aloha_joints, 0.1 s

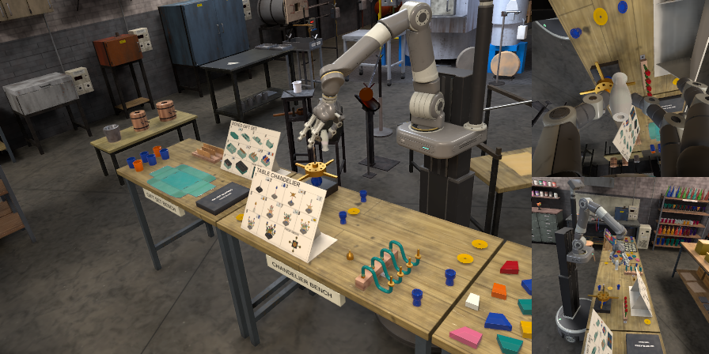R joints -9 7 -23 114 -32 65 -19, 493 -169 1247, 2 -26 -97, 100 -8 4, 27, tips 0 -26 175, 30 94 176, 0 24 177, -30 108 170. Torso joints 914. Base. Camera 1508 1206 1958, -40 -79 -46, -85 51 -14
[-0.160, 0.115, -0.410, 1.998, -0.556, 1.139, -0.339, 0.18, 0.000, -0.026, 0.175, 0.030, 0.094, 0.176, 0.000, 0.024, 0.177, -0.030, 0.108, 0.170, 0.914, 0.000, 0.000, 0.000]

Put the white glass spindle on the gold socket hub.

[-0.090, 0.112, -0.450, 2.010, -0.538, 1.095, -0.430, 0.08, 0.000, -0.004, 0.166, 0.030, 0.094, 0.176, 0.000, -0.011, 0.161, -0.030, 0.108, 0.170, 0.914, 0.000, 0.000, 0.000]
